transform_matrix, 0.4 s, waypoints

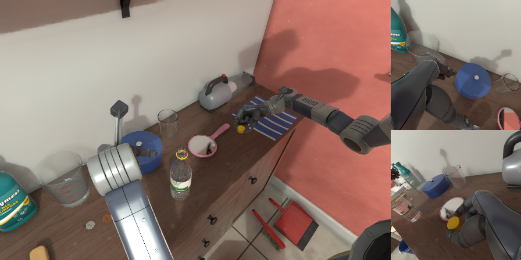R 493 -260 84, -24 88 -42, 96 26 0, 14, tips 15 25 124, 15 64 126, 7 45 62, -10 43 56, -22 41 51. L 557 162 220, 17 -71 -68, -82 -48 30, 96, tips 15 12 123, 21 -101 126, 4 -106 125, -13 -107 122, -28 -105 102. Camera 192 341 696, 47 -53 -70, -70 -71 7
right matrix: -0.110 0.965 -0.239 0.493 0.404 0.263 0.876 -0.260 0.908 0.000 -0.419 0.084; gripper: 0.014; thumb: 0.015 0.025 0.124; index: 0.015 0.064 0.126; middle: 0.007 0.045 0.062; ring: -0.010 0.043 0.056; little: -0.022 0.041 0.051
left matrix: 0.541 -0.823 0.172 0.557 -0.506 -0.482 -0.715 0.162 0.672 0.299 -0.678 0.220; gripper: 0.096; thumb: 0.015 0.012 0.123; index: 0.021 -0.101 0.126; middle: 0.004 -0.106 0.125; ring: -0.013 -0.107 0.122; little: -0.028 -0.105 0.102

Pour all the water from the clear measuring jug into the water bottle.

right matrix: -0.111 0.965 -0.239 0.492 0.404 0.263 0.876 -0.261 0.908 0.000 -0.419 0.084; gripper: 0.001; thumb: 0.016 0.042 0.120; index: 0.018 0.046 0.119; little: -0.021 0.041 0.051
left matrix: 0.694 -0.698 0.177 0.601 -0.533 -0.663 -0.526 0.190 0.485 0.271 -0.832 0.220; thumb: 0.015 0.013 0.123; index: 0.021 -0.105 0.124
